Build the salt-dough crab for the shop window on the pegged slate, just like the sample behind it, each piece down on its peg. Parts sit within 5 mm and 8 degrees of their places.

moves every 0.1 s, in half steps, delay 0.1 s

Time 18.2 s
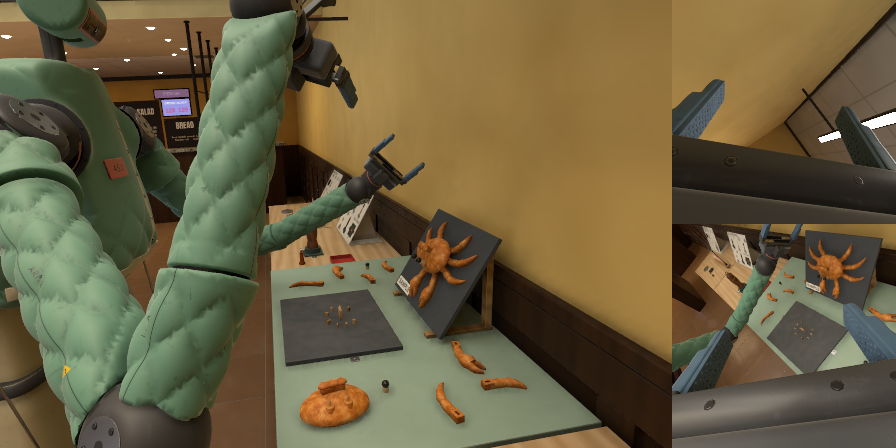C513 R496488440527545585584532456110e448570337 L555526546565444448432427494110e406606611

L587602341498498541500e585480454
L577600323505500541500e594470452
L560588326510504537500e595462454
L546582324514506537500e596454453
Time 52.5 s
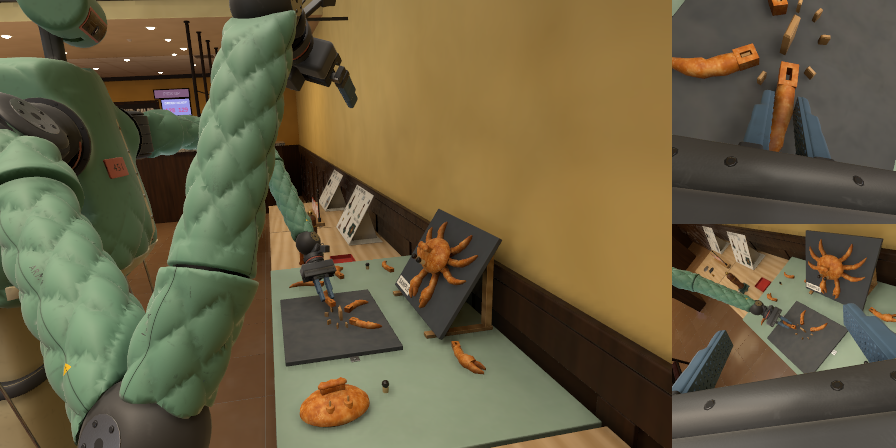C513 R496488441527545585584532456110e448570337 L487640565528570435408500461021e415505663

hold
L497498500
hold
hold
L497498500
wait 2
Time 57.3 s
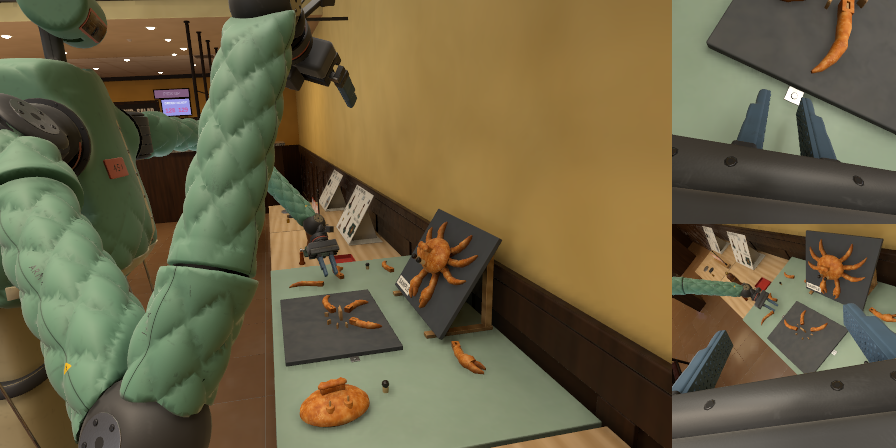C513 R496487441527545585584532456110e448570337 L490635611526572435407500462028e389507673

L507496609e480528502
L506496607502502499500
L507494606
L507496599
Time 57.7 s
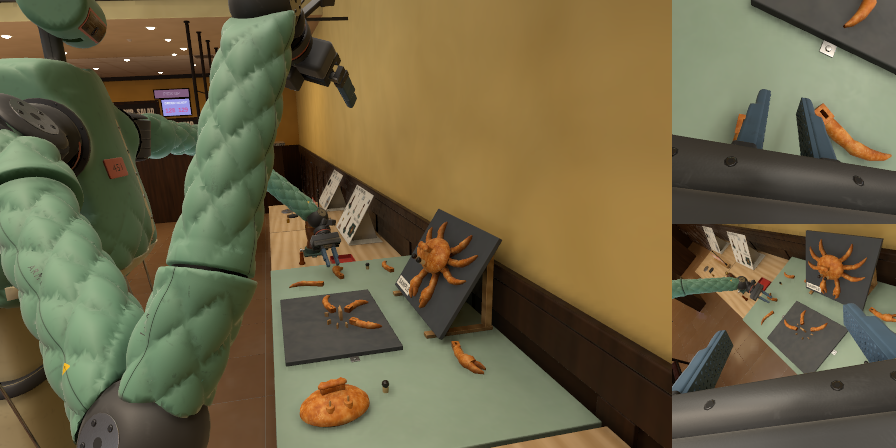C513 R496487441527545585584532456110e448570337 L492634634525572436407500464028e381512674

L505496578503500500500
L503496555
L501496536
L499496516500500500500
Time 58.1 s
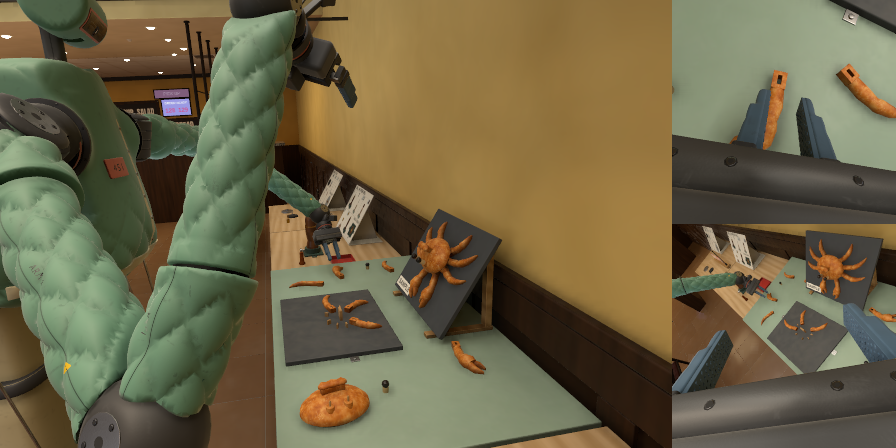C513 R496487441527545585584532456110e448570337 L493634651525573436407500464028e381514674

hold
L500496500
hold
hold
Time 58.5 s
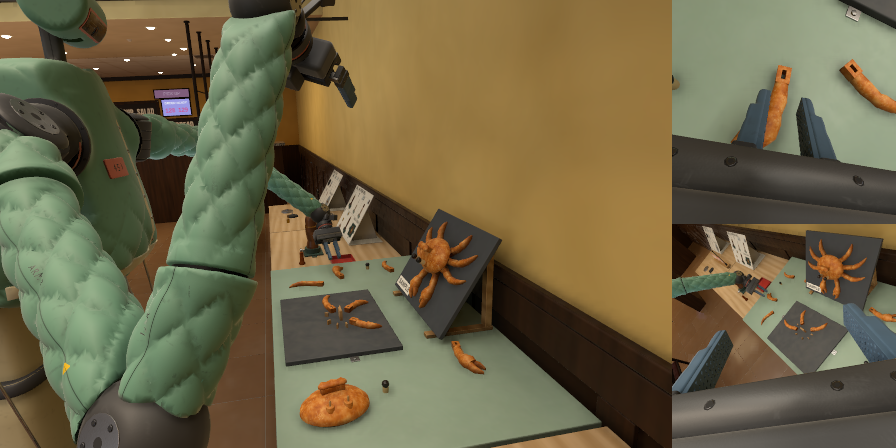C513 R496487441527545585584532456110e448570337 L494634652525573436407500464028e381514674

hold
hold
L496494495
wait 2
L499496498
hold
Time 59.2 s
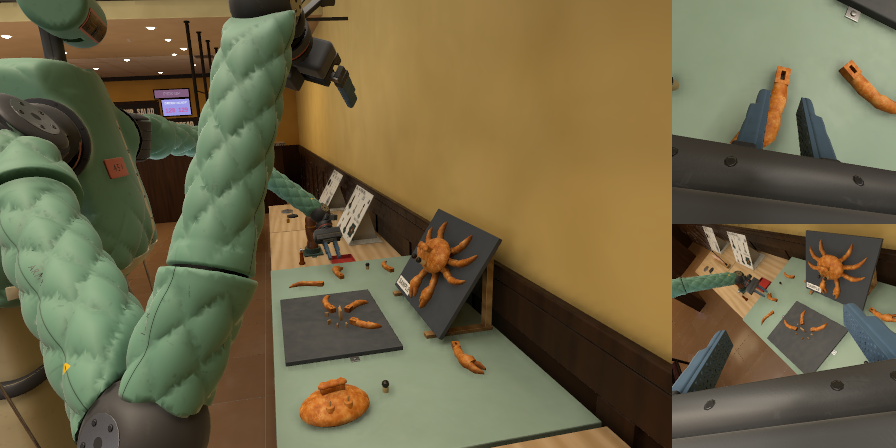C513 R496487441527545585584532456110e448570337 L493634652525573436407500464028e381514674

L499496496500500500503
L503500488e533502494
L508510477e536506491
L511528470
L509548471
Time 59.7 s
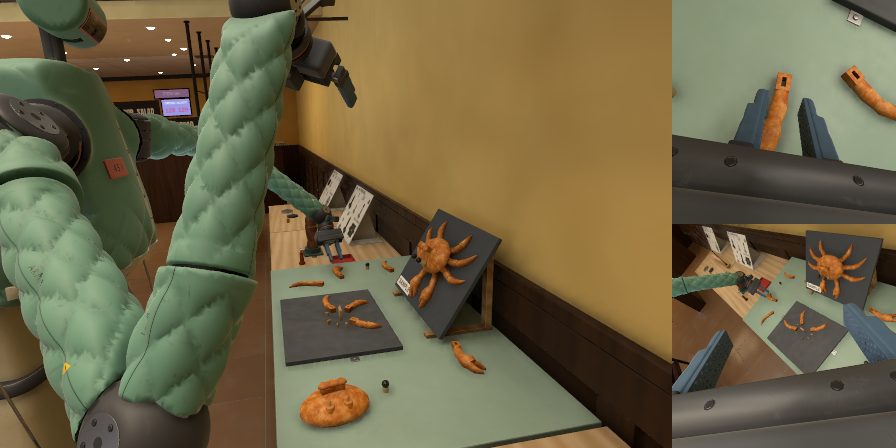C513 R496487441527545585584532456110e448570337 L495636649525573436407500464031e384514673

L506552481500502500500
L500546493
L498530497
L496514498
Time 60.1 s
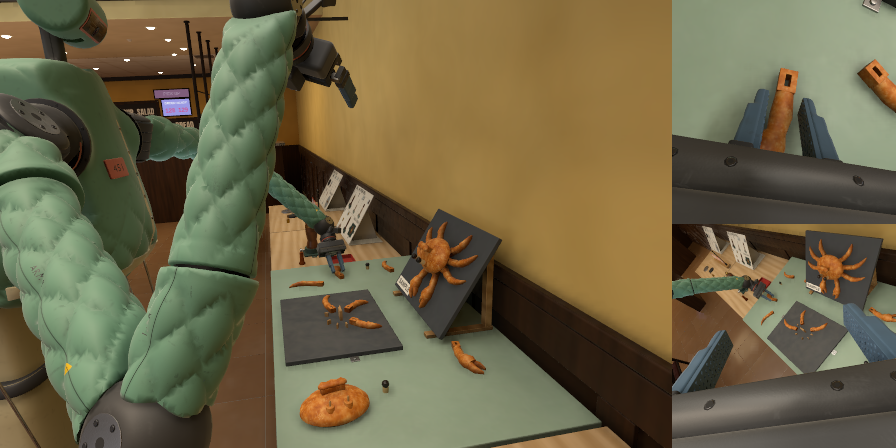C513 R496488441527545585584532456110e448570337 L496647646524573436406500465031e390520671

hold
L499496498
hold
hold
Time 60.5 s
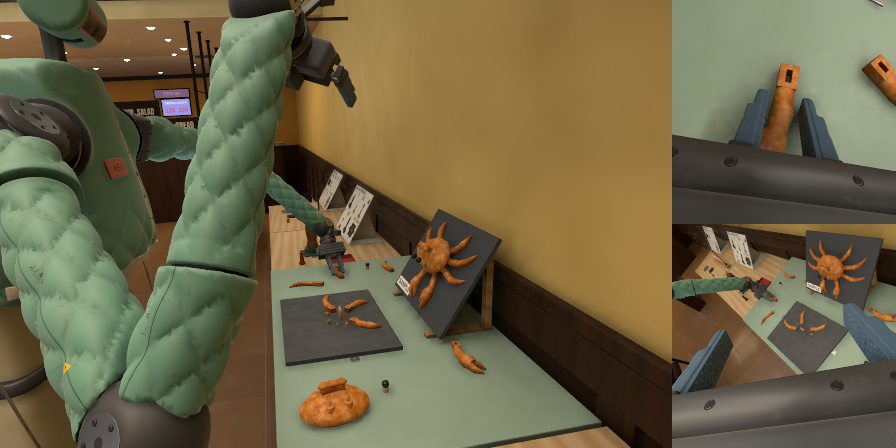C513 R495487441527545585584532456110e448570337 L496649646524573436406500465031e391521671

L499496498500500500497
hold
hold
L498496497500500500497
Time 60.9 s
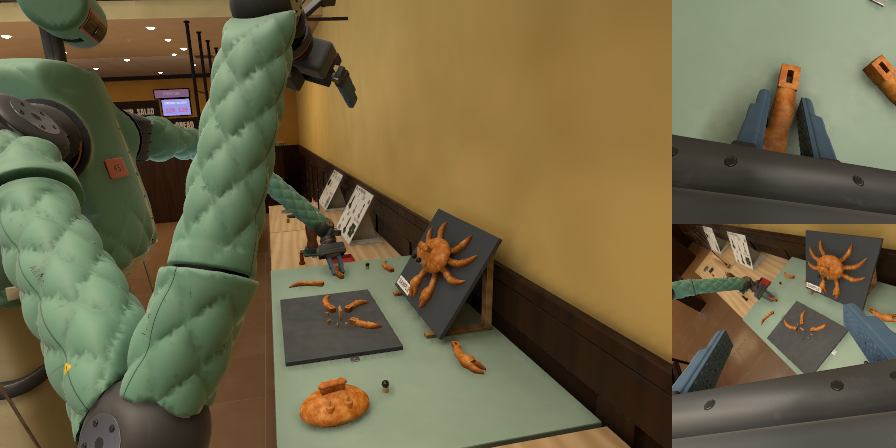C513 R496487441527545585584532456110e448570337 L496649646524573436406500465028e391521671

hold
L499496498500500500497
L499496498
L499496498502500499497
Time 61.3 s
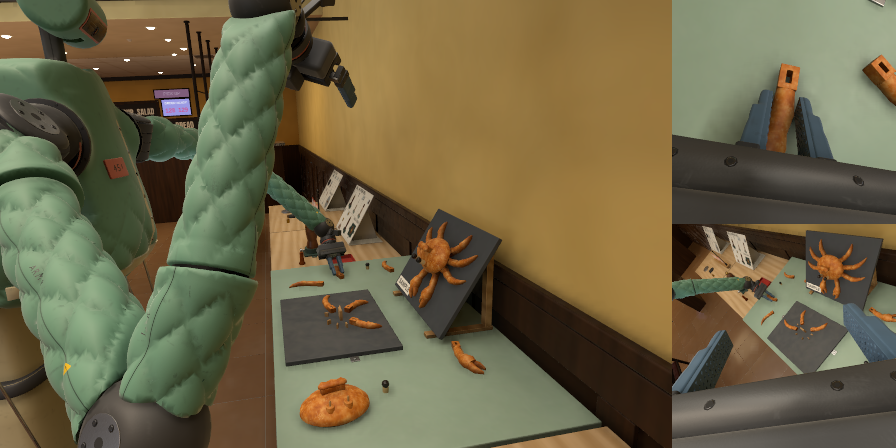C513 R496487441527545585584532456110e448570337 L496649646524573436406500465024e391521671

L498496497502500499497
L498496497500500500497
L499494498500500500497
L499482498500500500497
L496466495500498500497
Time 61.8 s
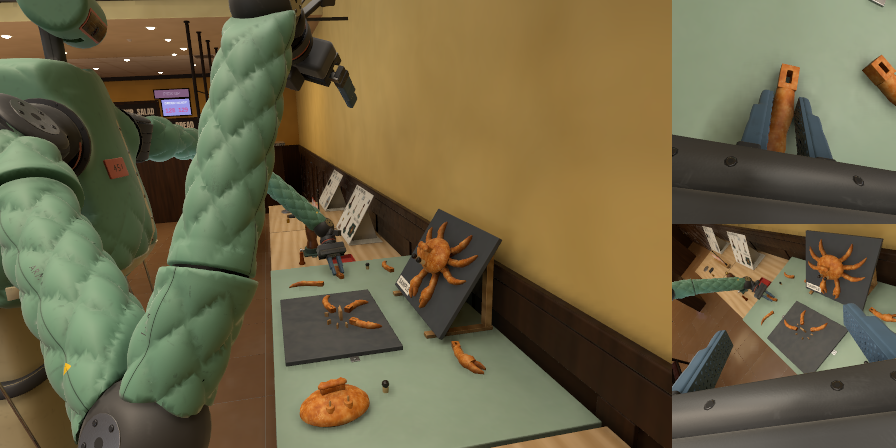C513 R496487441527545585584532456110e448570337 L496649646524573436406500465023e391521671

L492450479500490500497e479474508
L483442456500480500497e465466513
L473454428500468500497e453468514
L467472406500460500497
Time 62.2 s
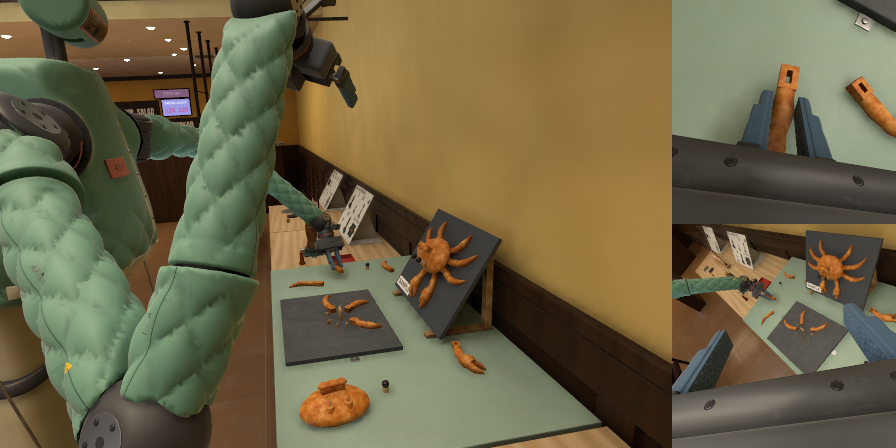C513 R496487441527545585584532456110e448570337 L495641641529573438409500458023e384515673

L463488398500456500497
L466494401500456500497
L477496430500468500497
L490494465500484500497
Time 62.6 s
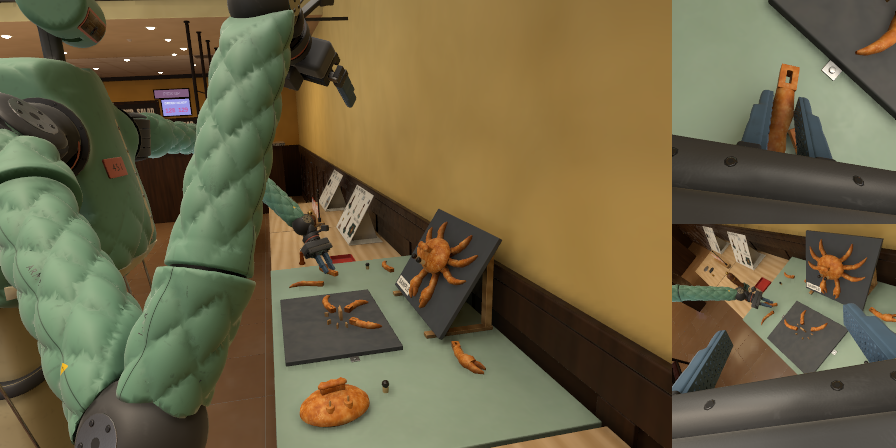C513 R495487440527545585584532456110e448570337 L488638621547573450427500432022e374510675

L494496482500492500500
L491496484500494500500
L491496484500492500500
L492494481500492500500
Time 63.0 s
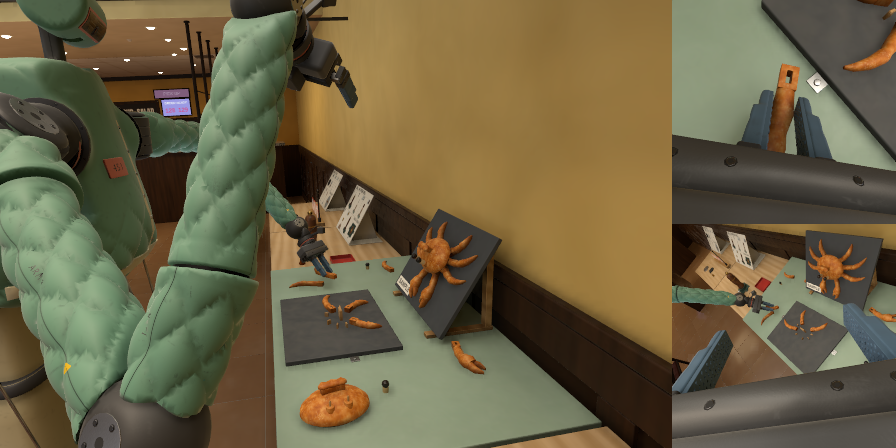C513 R496488441527545585584532456110e448570338 L486638616551573454434500425022e374508676

L493494480502492499500
L496494481502492499500
L494494482500492500500
L494494482500492500497
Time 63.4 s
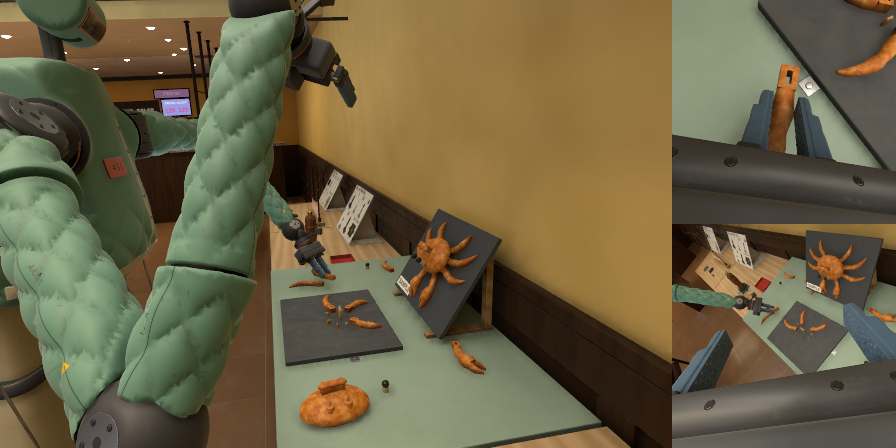C513 R495487441527545585584532456110e448570337 L485637612554573458439500421022e378505675

L493494480499492498497e521500495
L492494481500492500497e512506496
L486498471501484502500e509510499
L479496436501466502500
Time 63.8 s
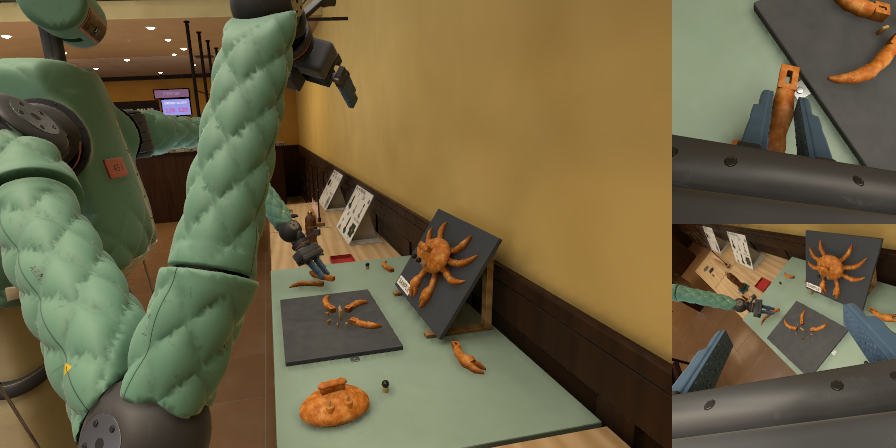C513 R496488441527545585584532456110e448570337 L484637609557572460443500418022e380503675

L473498408501452502497
L479496402502448499497
L486496402502448499497
L490496401500448500497
